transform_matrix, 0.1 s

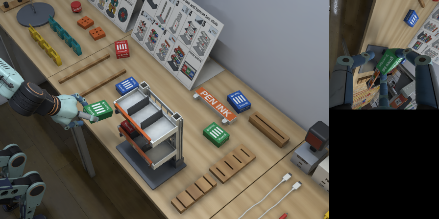R 333 -423 1038, 59 0 -81, 80 -9 59, 55, tips 0 -32 147, 33 17 147, -33 16 147. Base. Camera 44 -1197 2062, 39 48 -79, 77 -64 -1
matrix: 0.075 0.803 0.592 0.333 0.996 -0.093 0.001 -0.423 0.056 0.589 -0.806 1.038; gripper: 0.055; thumb: 0.000 -0.032 0.147; index: 0.033 0.017 0.147; middle: -0.033 0.016 0.147
base: 0.000 0.000 0.000

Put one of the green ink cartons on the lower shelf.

matrix: 0.066 0.806 0.588 0.300 0.997 -0.075 -0.009 -0.473 0.037 0.587 -0.809 1.051; gripper: 0.040; thumb: 0.000 -0.033 0.147; index: -0.006 0.011 0.132; middle: 0.006 0.011 0.131
